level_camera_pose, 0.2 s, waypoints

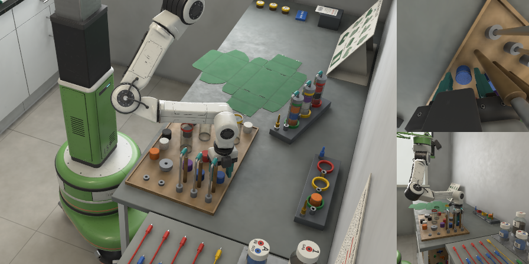R 149 1281 1265, 0 100 0, -94 0 -33, 52. Base. Camera 2121, 4 65 76, 100 -6 0
R537820566500600500406500467052 B500500500

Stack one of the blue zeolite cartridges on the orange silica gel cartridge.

R537820566500600500406500467030 B500501500
